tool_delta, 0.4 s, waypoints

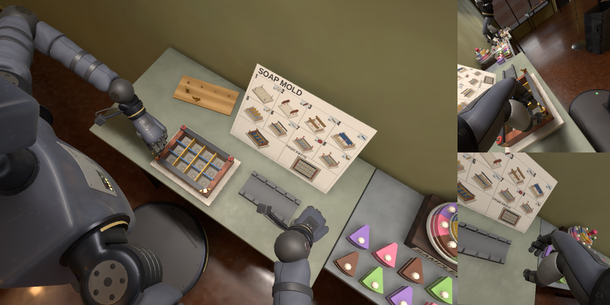R 204 855 131, -1 100 0, 75 1 66, 36, tips 15 21 125, 24 72 126, 6 72 126, -10 40 66, -21 39 59. L -246 934 388, -1 98 -19, -76 12 64, 8, tips 15 -30 124, 15 -64 125, 7 -43 75, -10 -40 66, -21 -39 59. Base. Camera 1054, 1 93 38, 100 -1 0

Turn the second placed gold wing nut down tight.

R500500500t500500500i500500500m500500500r500500500l500500499 L502496504505500438501t500500500i500500500r500500500l500500500 B500500500
